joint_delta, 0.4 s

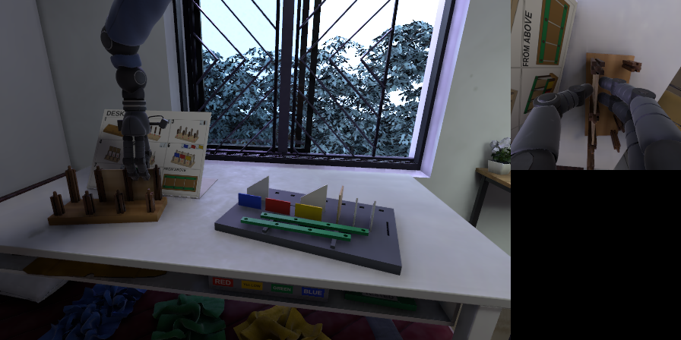R joints 105 19 -123 101 -63 12 -36, 730 -48 111, -6 -3 -100, -90 -44 7, 7, tips 0 -16 176, 15 14 178, -15 14 178. Torso joints 727. Base. Camera 147 -626 367, 89 34 -31, 36 -93 1

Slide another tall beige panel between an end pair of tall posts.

R501500500500499501499507t500496500i500504500m500504500 B500500500
